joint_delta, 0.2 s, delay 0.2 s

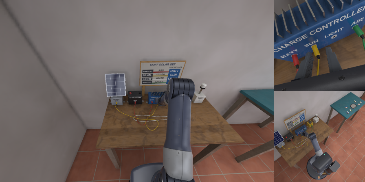R joints 11 53 84 119 1 61, 682 -118 83, 67 -12 -73, -19 -98 -1, 31. Torso joints 537. Base. Camera 28 148 754, 78 -4 -62, -5 -100 0

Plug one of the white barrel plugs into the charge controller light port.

R488481516293438769500 B500500500
